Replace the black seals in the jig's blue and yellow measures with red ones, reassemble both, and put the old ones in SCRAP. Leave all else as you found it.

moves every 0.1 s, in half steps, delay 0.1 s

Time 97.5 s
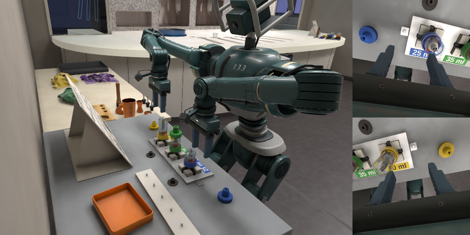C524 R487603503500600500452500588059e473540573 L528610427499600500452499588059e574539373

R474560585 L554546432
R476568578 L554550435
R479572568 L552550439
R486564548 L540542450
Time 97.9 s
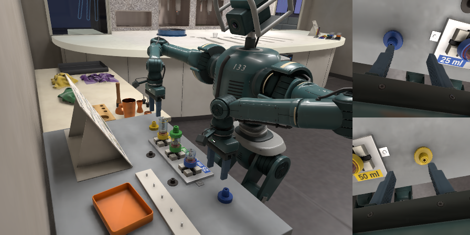C524 R482617520501600500452500588059e481551593 L539620413500600500452500588059e594548367

R490552530 L530532463
R495530514 L516518481
R498512504 L507506492
Re499492498
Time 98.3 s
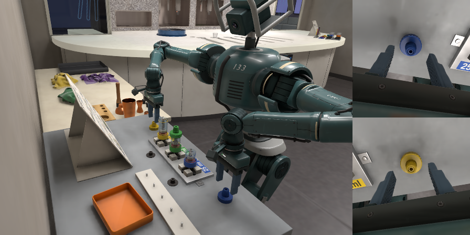C524 R480626526500600500452500588059e486557599 L544625406500600500452500588059e606554367

hold
hold
hold
R502514499 L498516501
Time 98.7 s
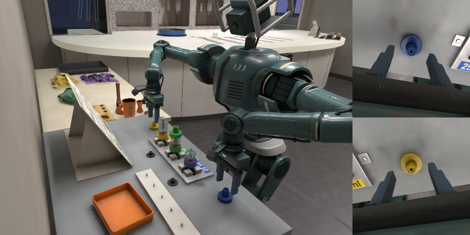C524 R480626525500600500452500588059e486556598 L545625406500600500452500588059e607555367

R502528499 L498534501
R500542500 L500544500
R500546500 L500544500
R501538502 L501534502
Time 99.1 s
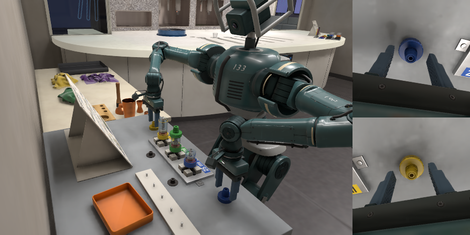C524 R480633525500600500452500588059e484557597 L544632406500600500452500588059e605556367

R500522500 L500520500
R500510500 L500508500
hold
hold
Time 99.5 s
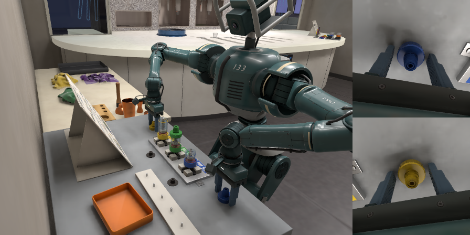C524 R480637525500600500452500588059e483559596 L544636406500600500452500588059e603558367

R500500500500500500460 L500500500500500500460
R500500500500500500460 L500500500500500500460
R500500500500500500460 L500500500500500500460
R500500500500500500463 L500500500500500500463
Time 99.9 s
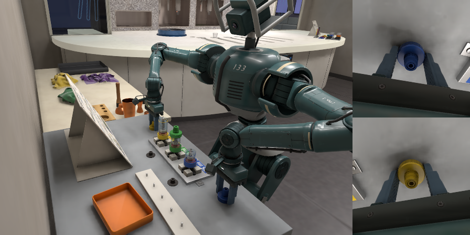C524 R480637525500600500452500588045e483559596 L544636406500600500452500588045e603558367

hold
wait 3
R502472496 L498482501
R503444490500496500500 L497464502500496500500
R508426474500484500500 L491448512500488500500
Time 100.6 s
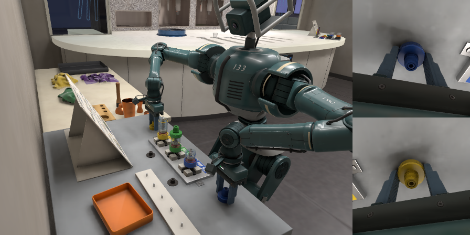C524 R480635525500600500452500588045e484558597 L544635406500600500452500588045e604557367

R513420458500474500500e477462470 L482440523500480500500
R516424448500468500500 L472440533500472500500
R516432445500466500500 L466446541502466499500
R517442442500466500500 L460452547502462499500
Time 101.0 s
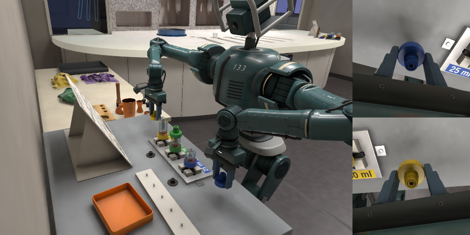C524 R483619517500600500438500579045e480551591 L541623411500600500441500580045e600553367

R517448440499466498500 L458458551500458500500
R518456441499466498500 L457464552500456500500
R517460442500464500500e479464438 L456468555501454502500
R517464442500464500500e482464436 L453470558501452502500
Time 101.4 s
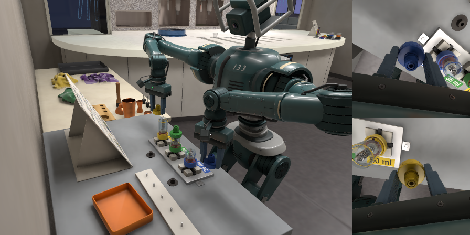C524 R487607505500600500420500560045e474544578 L532614421500600500419500559045e584546369

R518468441500466500500 L453476558500452500500
R517478442499466498500 L457486552500454500500e430472533
R516488445499468498500 L463494548500460500500e440476533
R513502458500476500500 L475502534501472502500
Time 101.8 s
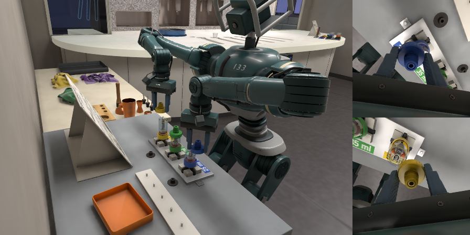C524 R490601493500600500407500538045e470538564 L523609433500600499404500528045e567540375

R508514474498484501500 L484510519501484502500
R504514489
L497504502500498500500
R500500500500500500500 L501500502
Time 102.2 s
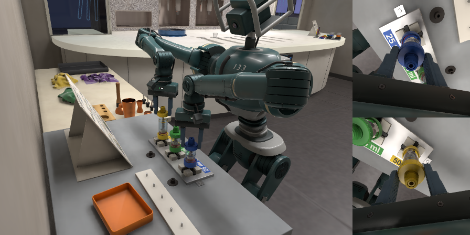C524 R492602487500600500403500525045e469538557 L519610438500600500401500514045e561539378

hold
hold
R500504500 L499504498
R500510500 L499510498
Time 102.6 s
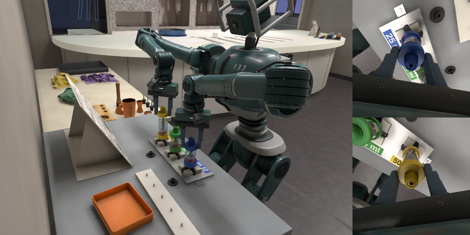C524 R492602486500600500403500525045e469538557 L519610438500600500401500514045e561539378

R500514500 L499514498
R500514500 L500514500
R500514500 L500512500
R500512500 L500510500
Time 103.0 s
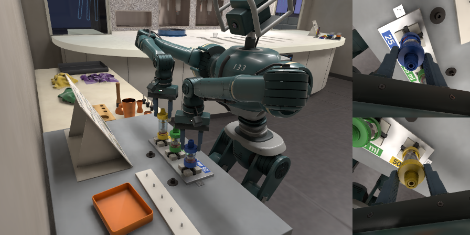C524 R492605486500600500403500525045e468539556 L518612438500600500401500514045e560540378

L500510500
R499502498
hold
hold
R497502500500550500500e503492500 L498502501502550499500
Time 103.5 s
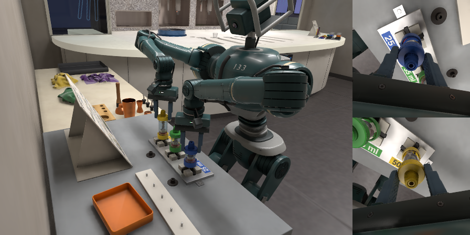C524 R492606487500600500403500525045e468540556 L519614438500600500401500514045e560540378

R497502500500600500500 L498502501500600500500
R499502498500620500500e504482499 L498502501500620500500
R499502498498622501500 L498502501500622500500
R499502498498624501500 L500502500500624500500
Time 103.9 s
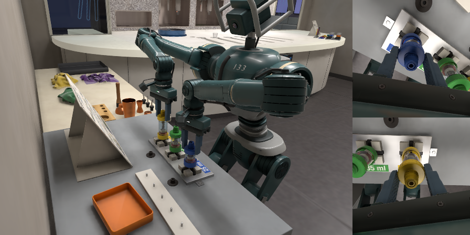C524 R492606487500600500440500580045e469538556 L519614438500600500431500573045e560542378

R499502498498624501500e506482498 L500502500500624500500e500508497
R499502498500622500500 L500502500500622500500
R499502498498622501500e509476498 L500502500500622500500
R499502498498624501500 L500502500502622499500
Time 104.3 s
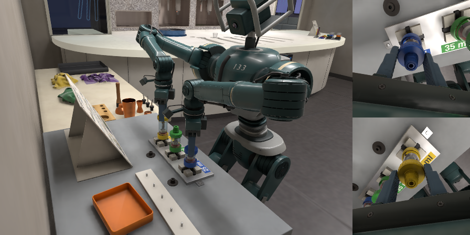C524 R492606487500600500525500597045e470534555 L519614438500600500514500599045e560544377

R499502498498624501500 L500502500500624500500e500508497
R498502497498622501500 L500502500500622500500
R498502497498622501500e511476494 L499502498500622500500
R498502497498622501500 L499502498500622500500
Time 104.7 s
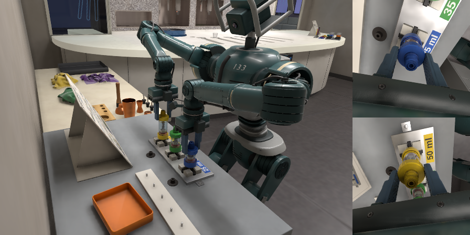C524 R492606487501600500591499540045e471530555 L519614438500600500586500550045e560546377

R498502497500622503500 L499502498500622500500e502506496
R498502497500624503500 L499502498500622500500
R496502498500624503500e516472491 L499502498500622500500
R496502498500622503500 L497502500500620500500
